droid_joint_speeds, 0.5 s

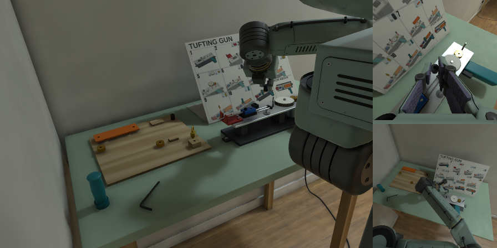R joints 95 105 -74 139 65 -101 -78, 595 -273 157, 37 -65 -67, -87 -49 0, 14. Torso joints 593. Base. Camera 58 382 457, 75 -48 -46, -58 -81 -9

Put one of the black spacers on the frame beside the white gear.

[0.05, -0.02, -0.08, 0.04, -0.08, -0.03, 0.08, 1.00, 0.000, 0.000, 0.000, 0.000]
